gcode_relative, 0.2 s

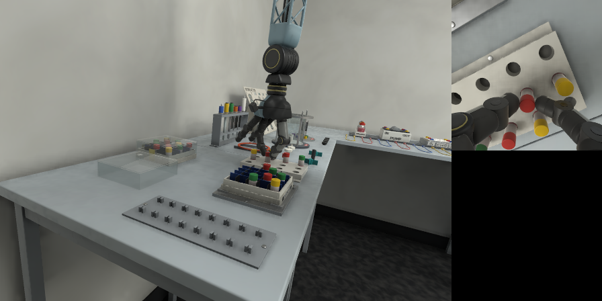R 561 -163 59, 0 0 -100, 87 -49 0, 18, tips 0 -21 176, 30 126 155, 0 20 177, -30 127 155. Camera 352 608 235, 41 -88 -23, -89 -44 9

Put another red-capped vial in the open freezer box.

G91 G1 X0.0 Y0.0 Z0.0 A0.0 B0.0 C0.0 S0.6
M100 (thumb) 0.0 2.2 -0.6
M100 (middle) 0.0 -3.0 -1.3
